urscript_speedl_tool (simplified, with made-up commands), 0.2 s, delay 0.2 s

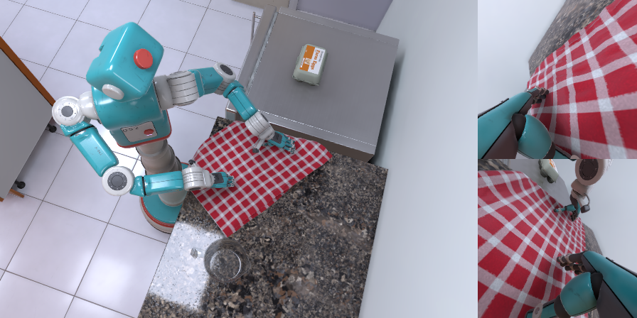R -32 1178 367, 0 100 -1, 94 1 34, 63, tips 10 -8 81, 14 69 82, 2 70 83, -8 70 80, -18 69 67. L 162 1214 501, 0 100 0, -97 0 22, 63, tips 10 25 69, 13 -87 70, 3 -88 71, -8 -88 68, -20 -83 54. Camera 2122, 2 93 36, 100 -3 0

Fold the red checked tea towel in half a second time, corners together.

right: speedl(in_tool([-0.001, -0.002, 0.063, 0.00, 0.00, 0.00]), a=5)
right: rq_move(0)
right: set_thumb([0.000, 0.000, 0.000])
right: set_index([0.000, 0.000, 0.000])
right: set_middle([0.000, 0.000, 0.000])
right: set_ring([0.000, 0.000, 0.000])
right: set_little([0.000, 0.000, 0.000])
left: speedl(in_tool([0.000, 0.000, 0.000, 0.00, 0.00, 0.00]), a=5)
left: rq_move(0)
left: set_thumb([0.000, 0.000, 0.000])
left: set_index([0.000, 0.000, 0.000])
left: set_middle([0.000, 0.000, 0.000])
left: set_ring([0.000, 0.000, 0.000])
left: set_little([0.000, 0.000, 0.000])
